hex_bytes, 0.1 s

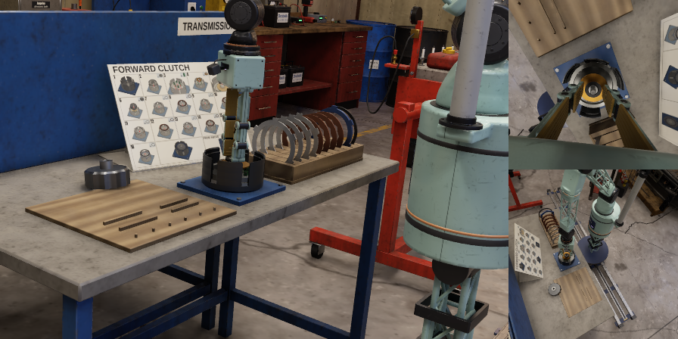R -16 440 1766, 0 100 0, -38 0 92, 50. Camera 535, 2 27 96, 100 -8 0

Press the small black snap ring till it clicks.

7F28037FC800800800B6A
